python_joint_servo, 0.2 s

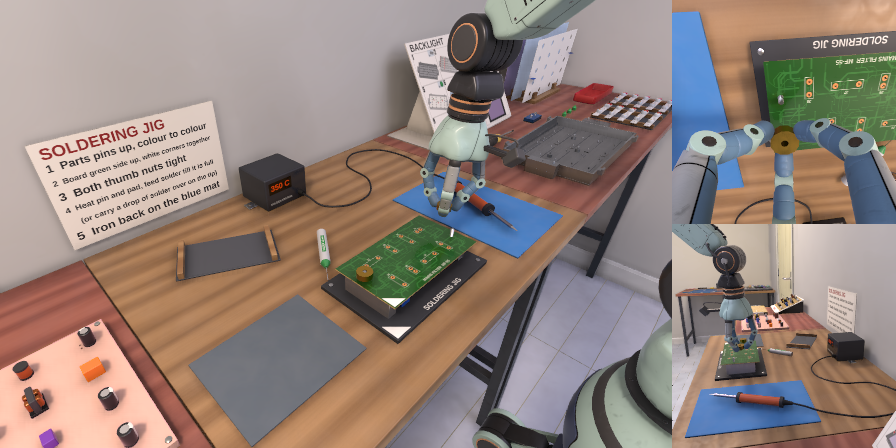R joints 16 -5 125 11 49 -74, 322 -67 921, 4 8 -100, 63 78 9, 21, tips 0 -19 147, 16 9 147, -16 9 147. Torso joints 153. Base. Camera 81 491 1269, 55 -62 -56, -76 -65 -2
arm.servo_j([0.275, -0.094, 2.184, 0.190, 0.853, -1.287])
arm.gripper.move(0.021)
arm.move_thumb(0.000, -0.019, 0.147)
arm.move_index(0.016, 0.009, 0.147)
arm.move_middle(-0.016, 0.009, 0.147)
torso.move(0.153)
base.move(0.000, 0.000, 0.000)

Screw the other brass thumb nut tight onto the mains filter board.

arm.servo_j([0.280, -0.118, 2.246, 0.194, 0.837, -1.394])
arm.gripper.move(0.006)
arm.move_thumb(0.000, -0.015, 0.145)
arm.move_index(0.011, 0.006, 0.144)
arm.move_middle(-0.010, 0.006, 0.144)
